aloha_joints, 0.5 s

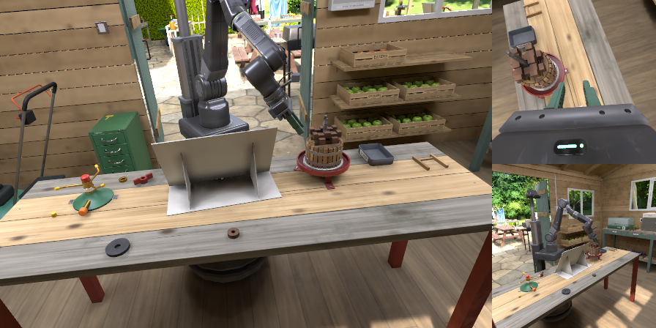R joints -1 33 85 40 45 105, 610 58 269, 36 46 -81, 78 -62 0, 35. Torso joints 511. Base. Camera 1309 -538 663, -76 42 -50, 52 85 -7
[-0.015, 0.572, 1.483, 0.690, 0.786, 1.833, 0.32, 0.511, 0.000, 0.000, 0.000]

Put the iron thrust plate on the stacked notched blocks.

[0.229, 0.605, 1.339, 0.637, 0.886, 1.901, 0.68, 0.511, 0.000, 0.000, 0.000]
